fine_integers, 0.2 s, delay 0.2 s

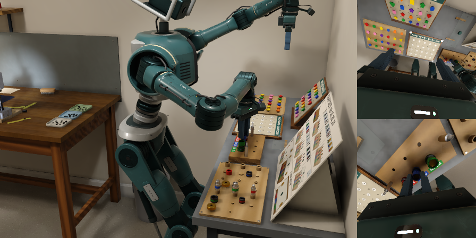R 370 -116 60, 0 0 -100, -49 -87 0, 20. L 501 226 343, 0 0 -100, 0 -100 0, 110. Base. Camera 500 -1527 655, -25 90 -36, 97 26 -1
37000,-11624,6046,30381,-7890,18,2049,50084,22602,34300,-31416,-10,-14,11000,0,0,0

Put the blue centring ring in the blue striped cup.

37000,-11623,5546,30369,-7897,27,1363,50085,22608,34298,-31415,-11,-14,11000,-9,-13,0
